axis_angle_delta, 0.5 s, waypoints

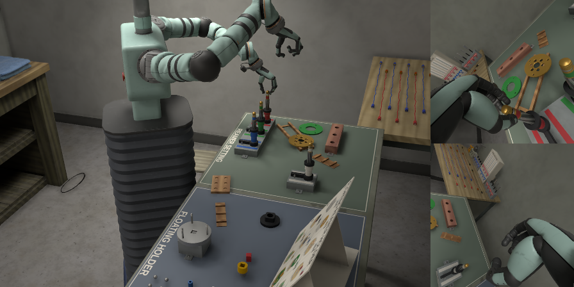R 457 -334 1391, 0 0 -100, 100 0 0, 14, tips 14 21 91, 14 58 92, 5 36 62. L 511 106 1079, -1 1 -100, -92 40 1, 17, tips 14 -24 104, 19 -55 105, 5 -53 105. Base. Camera -50 -1846 1952, 14 86 -49, 98 -18 -3

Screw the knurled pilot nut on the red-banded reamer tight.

right position: -0.1 0.1 0.1; gripper: 1.4; thumb: 0.0 -0.1 0.0; index: 0.0 0.0 0.0; middle: 0.0 0.0 0.0
left position: 0.1 0.1 0.2; rotation: 0.00 -0.01 1.00 63.6; gripper: 0.8; thumb: -0.2 -0.4 0.0; index: 0.1 0.5 0.0; middle: 0.0 0.4 0.0
base: 0.0 0.0 0.0
